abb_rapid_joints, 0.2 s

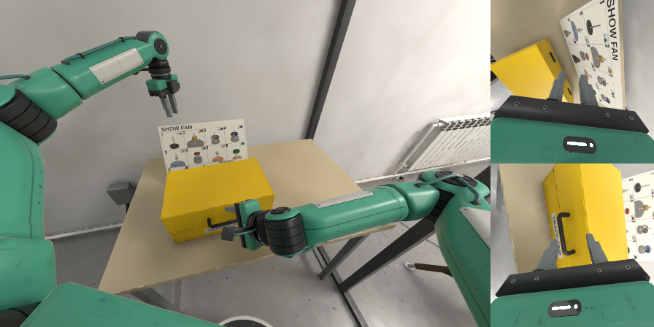R joints 83 20 -97 135 -147 62 0, 395 114 188, 39 67 -64, 63 32 71, 50. L joints 112 47 -97 68 101 -104 -73, 685 417 378, 0 0 -100, 100 -8 0, 26. Torso joints 630. Base. Camera 139 19 631, 75 15 -64, 20 -98 0
T_ROB_R: MoveAbsJ [83.2,20.2,-97.5,134.6,-147.3,62.2,0.3], vmax, fine, tool0;
T_ROB_R: g_MoveTo 50.1;
T_ROB_L: MoveAbsJ [112.2,46.7,-97.2,67.8,100.5,-103.8,-73.3], vmax, fine, tool0;
T_ROB_L: g_MoveTo 25.8;
Set_torso [630.1];
Set_base [0.0,0.0,0.0];

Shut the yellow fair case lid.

Stop;
